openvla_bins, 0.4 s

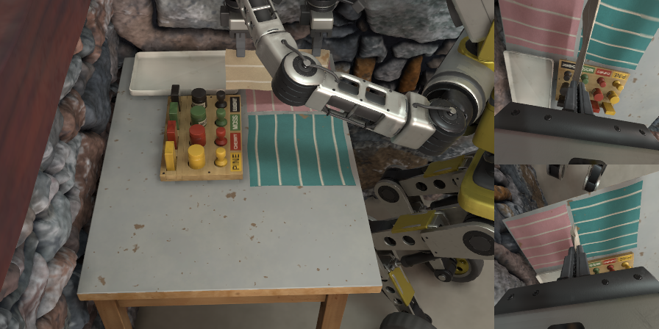R 164 -274 1322, 0 68 74, -1 74 -68, 2. L -15 -273 1323, 0 67 74, 0 74 -67, 2. Base. Camera 1004, 0 -68 -74

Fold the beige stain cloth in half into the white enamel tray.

128 128 128 128 128 128 0 128 128 128 128 128 128 11 141 128 128
